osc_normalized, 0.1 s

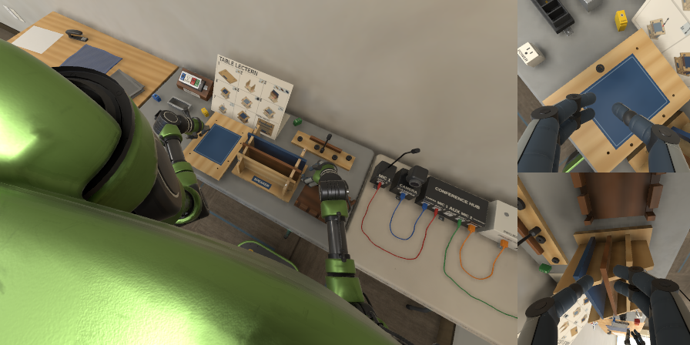R 509 32 933, 21 43 -88, -98 9 -19, 26, tips 0 -22 146, 12 21 146, -12 20 146. L 456 559 906, 28 23 -93, 73 -68 5, 21, tips 0 20 145, 12 -18 147, -12 -18 147. Base. Camera 86 24 1765, 35 21 -91, 50 -87 0

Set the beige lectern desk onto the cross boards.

[0.000, -0.002, 0.001, -0.006, -0.005, 0.000, 0.59, 0.000, 0.000, 0.000, 0.000, 0.000, 0.000, 0.000, 0.000, 0.000, 0.000, 0.000, 0.000, 0.000, 0.000, 0.000, 0.67, 0.000, 0.000, 0.000, 0.000, 0.000, 0.000, 0.000, 0.000, 0.000, 0.009, -0.046, 0.000]
